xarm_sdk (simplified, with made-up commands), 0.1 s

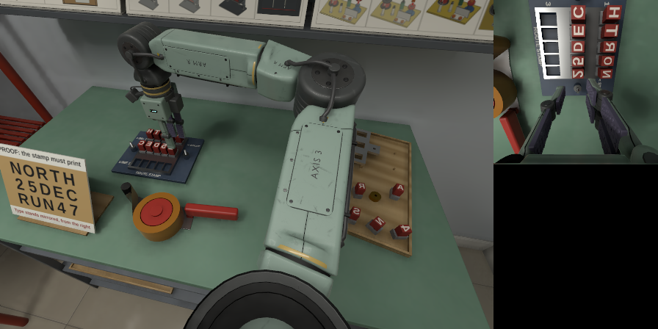R 651 315 900, 1 0 -100, 100 1 1, 34. Base. Head 12 49. Camera 232 16 1335, 64 14 -76, 21 -98 0
arm.set_servo_cartesian([651.0, 314.5, 900.1, 179.4, -0.3, 90.9])
arm.set_gripper_position(241)
base.move(0.0, 0.0, 0.0)
head.move(12.0, 49.5)

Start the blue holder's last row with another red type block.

arm.set_servo_cartesian([647.8, 246.0, 899.9, 179.8, 0.0, 90.8])
base.move(-0.1, 0.0, 0.0)
